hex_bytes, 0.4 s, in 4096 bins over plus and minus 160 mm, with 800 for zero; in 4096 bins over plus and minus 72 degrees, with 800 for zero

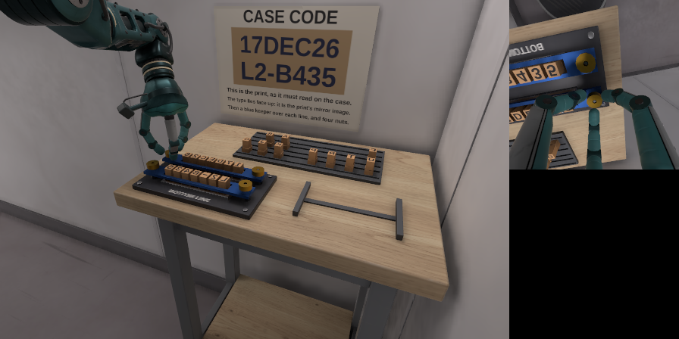R -194 301 623, -3 100 4, -44 -5 90, 28, tips 0 -23 153, 19 11 152, -20 11 152. Base. Camera 354, -1 50 87, 100 1 0

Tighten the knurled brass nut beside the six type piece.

8007FD7FC7F684A265CFA800800800800800800800800800800800800
